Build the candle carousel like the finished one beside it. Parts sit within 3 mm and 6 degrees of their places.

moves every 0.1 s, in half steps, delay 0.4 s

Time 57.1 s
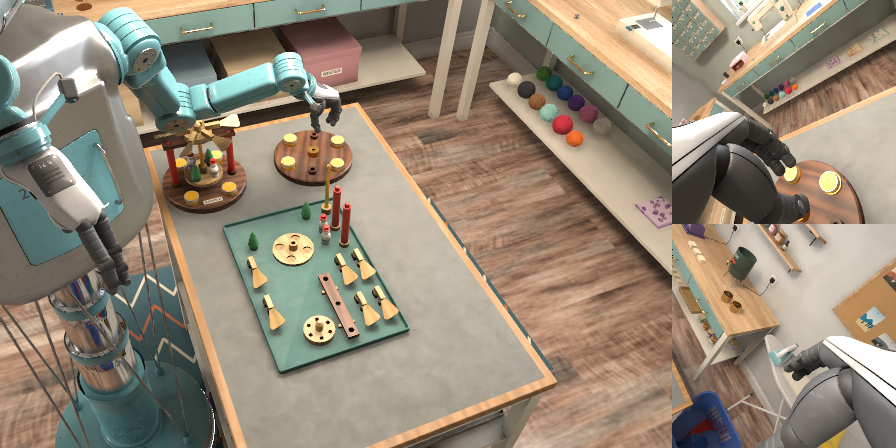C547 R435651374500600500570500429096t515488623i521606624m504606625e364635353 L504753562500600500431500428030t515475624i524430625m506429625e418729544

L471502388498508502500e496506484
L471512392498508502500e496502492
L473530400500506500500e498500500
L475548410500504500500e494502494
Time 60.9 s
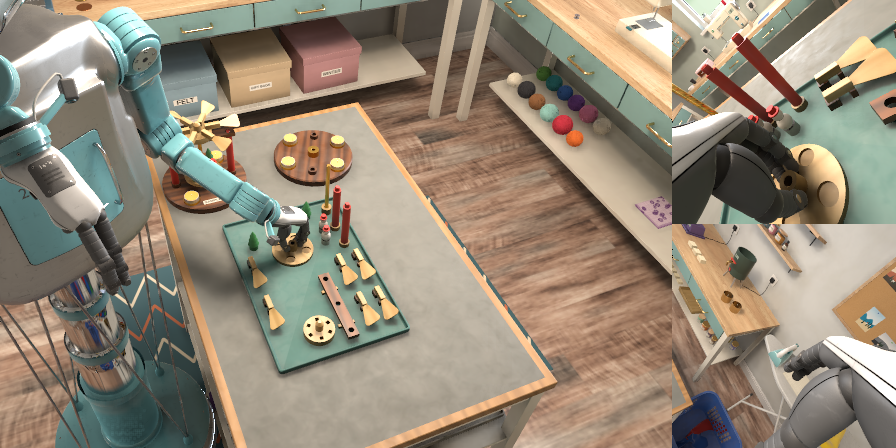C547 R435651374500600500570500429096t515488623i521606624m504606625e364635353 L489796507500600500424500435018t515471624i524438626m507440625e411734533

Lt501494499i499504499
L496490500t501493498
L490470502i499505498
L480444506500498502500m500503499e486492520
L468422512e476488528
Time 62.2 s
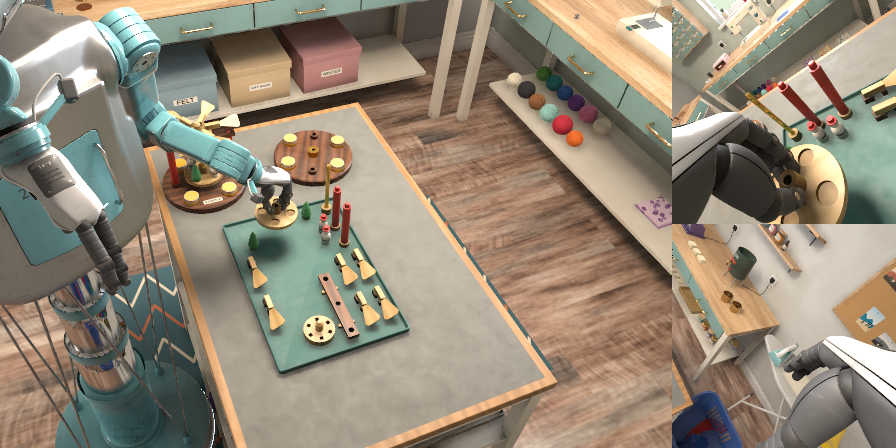C547 R435651374500600500570500429096t515488623i521606624m504606625e364635353 L478768517500600499431500428014t516469624i524440626m507439625e401729542

L531514604502466500500e520498512
L535518604502466500500e526500506
L535518604502466500500e534500506
L535520604500466500500e540500508
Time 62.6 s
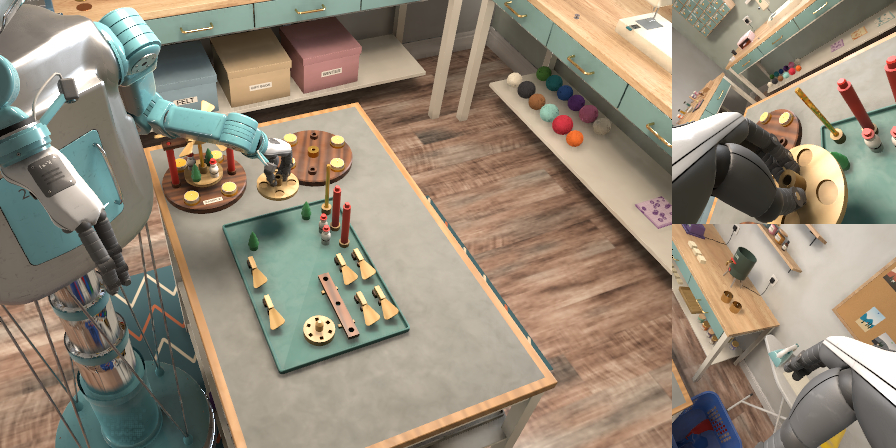C547 R435651374500600500570500429096t515488623i521606624m504606625e364635353 L481765539500600500450500414014t516469624i524440626m506440625e401727546

L535520604500466500500e544500510
L535520604502466498500e550496509
L535522604502468498500
L535524602502468500500
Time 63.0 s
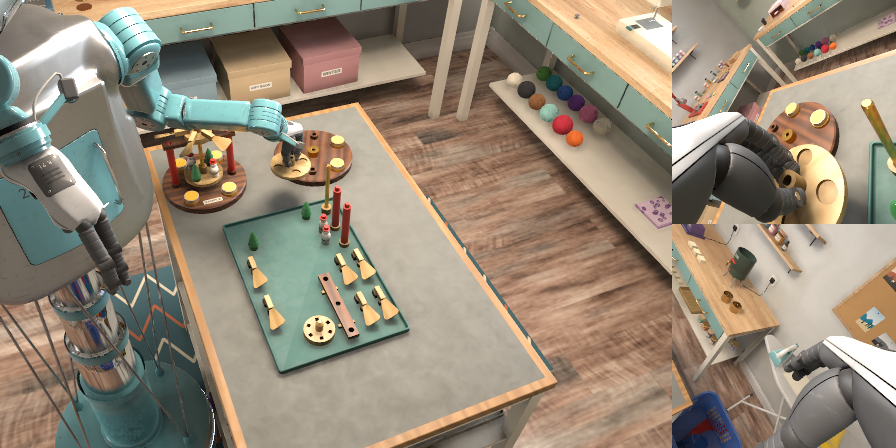C547 R435651374500600500570500429096t515488623i521606624m504606625e364635353 L488769558499600499470499405014t516469624i524440626m506440625e408727548

L533526594502474500500
L529528582502482500500
L521528562
L512526540502498498500
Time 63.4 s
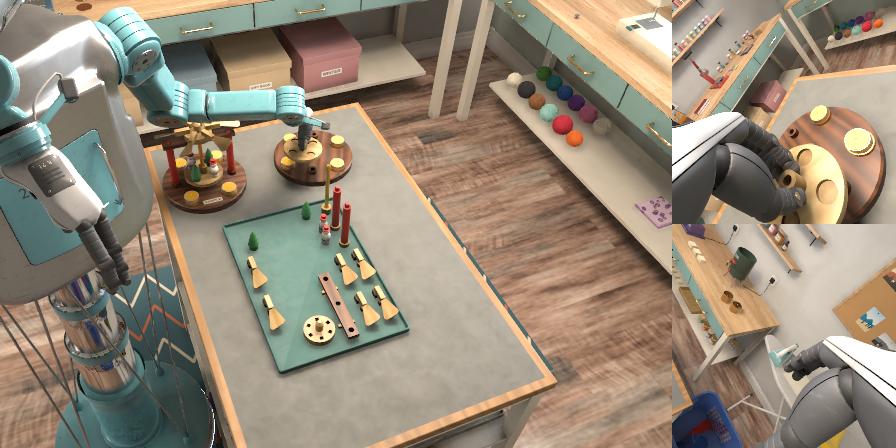C547 R435651374500600500570500429096t515488623i521606624m504606625e364635353 L495774580500600499493499400014t516469624i524440626m506440625e420726549

L506520520t500491498
hold
L502502500502500500500
hold
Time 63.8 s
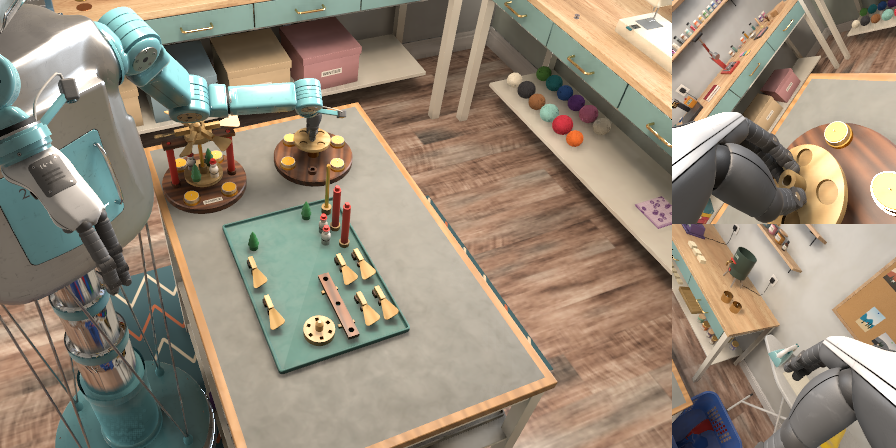C547 R435651374500600500570500429096t515488623i521606624m504606625e364635353 L499779593500600499502499400014t516469624i524440626m506440625e428723551

hold
L500518500500502498500
L498536500502504496500
L498538500502504496500
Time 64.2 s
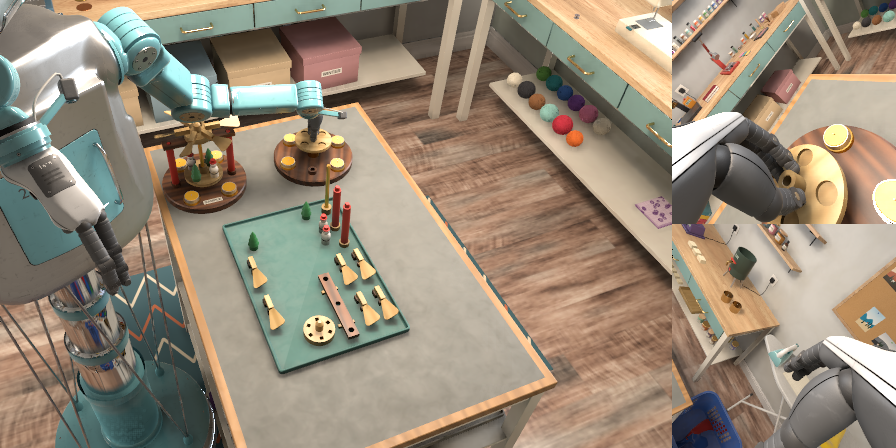C547 R435651374500600500570500429096t515488623i521606624m504606625e364635353 L500781594500600500502500400013t515469624i524440626m506440625e429723551

L500528500
L500516500
L500506500500502500500
hold
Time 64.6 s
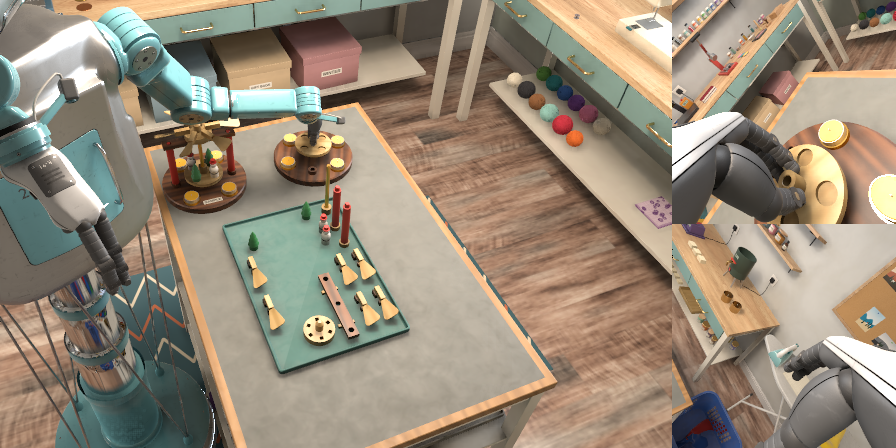C547 R435651374500600500570500429096t515488623i521606624m504606625e364635353 L500786594502600501500501400013t515469624i524440626m506440625e429724549

hold
Lt501494498i499505498m500502499
Lt500498500i500502500m500501500
Lt500501500i500499500m500499500
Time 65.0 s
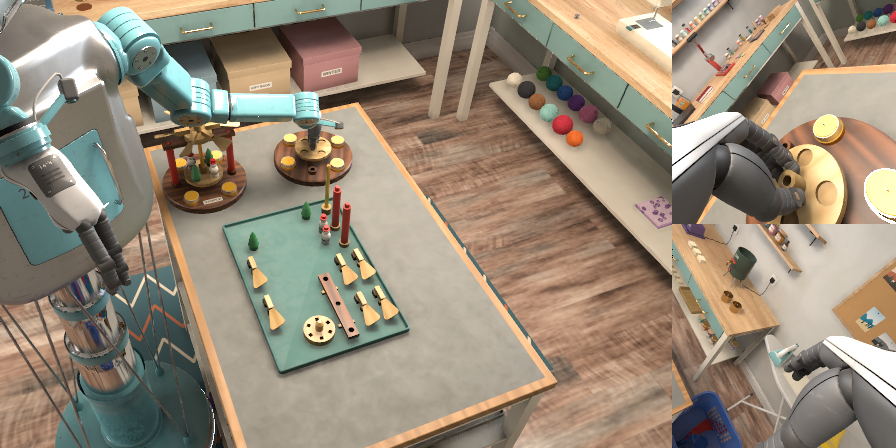C547 R435651374500600500570500429096t515488623i521606624m504606625e364635353 L500788594502600501499501400013t515469624i524440626m506440625e429724549

Lt500501500i500498500m500498500
Lt500502500i500498500m500498500
Lt500502500i500497500m500497500
Lt500505500i500493500m500494500
Lt501504500
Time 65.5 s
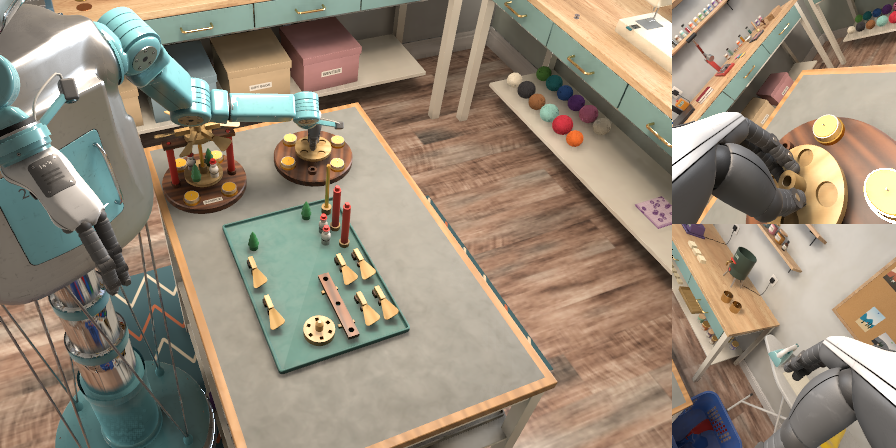C547 R435651374500600500570500429096t515488623i521606624m504606625e364635353 L500788594502600501499501400016t514470625i524439626m506439625e429724549

hold
hold
L500498498
L502480496e494496510
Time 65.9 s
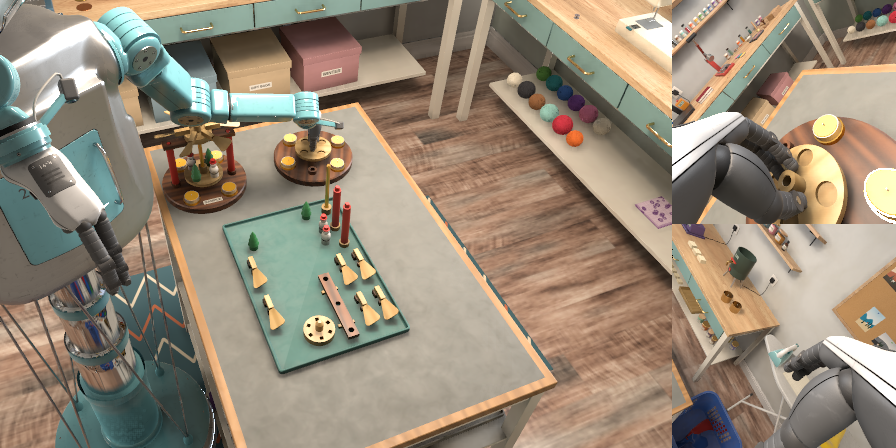C547 R435651374500600500570500429096t515488623i521606624m504606625e364635353 L500788594502600501499501400027t515475625i524432626m506433625e429724549

L502462490
L506444466500508500500
L509436442500516500500t500497500i500503500m501502501
L513436424500524502500t500496499i500503499m501500500
L515444418500532502500t501492498i500505499m500502499
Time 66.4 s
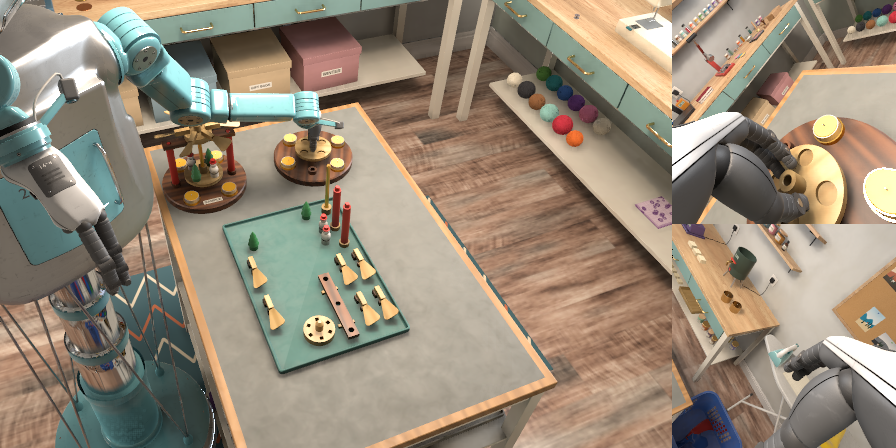C547 R435651374500600500570500429096t515488623i521606624m504606625e364635353 L500784593502600501499501400028t515475625i524431626m506432625e428724550

L515448416498536502500t500499500i500501500m500501500
L515452416498538502500t500497500i500502500m500503500e492494508
L515454416498536502500t500495499i499503499m500504499e500492510
L515454416500536502500t500501500i500499500m500501500
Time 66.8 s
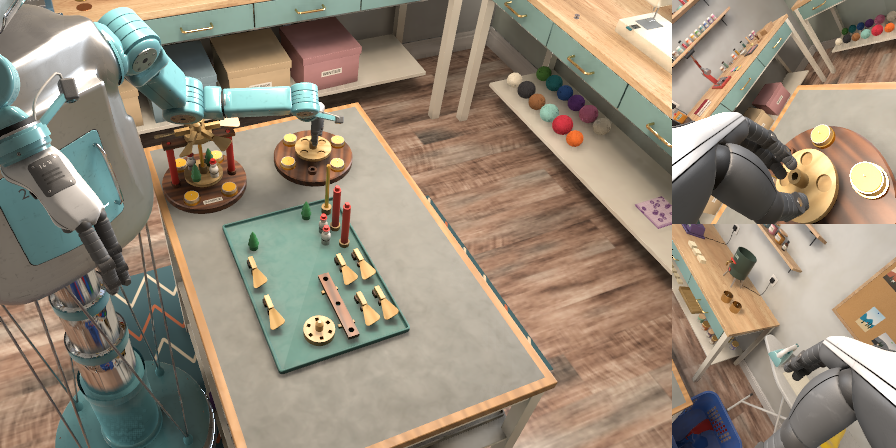C547 R435651374500600500570500429096t515488623i521606624m504606625e364635353 L502773581502600501486501401024t515472624i524434625m507433625e423725550

L515454416500536502500
L517456416500536502500
L515464422498530502500
L513474432498524502500
